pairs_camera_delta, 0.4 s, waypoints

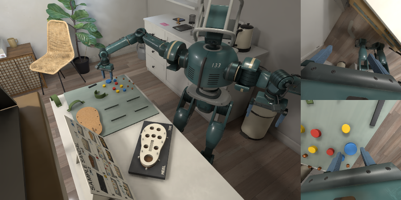R -335 -177 1527, 1 78 63, -94 -20 27, 57. L 501 84 868, 2 78 63, -83 -34 44, 110. Base. Camera 876, -2 -77 -63

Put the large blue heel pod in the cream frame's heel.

R: position x=+1 y=+18 z=+14 | base forward=+0 left=+0 turn_left=+0.0
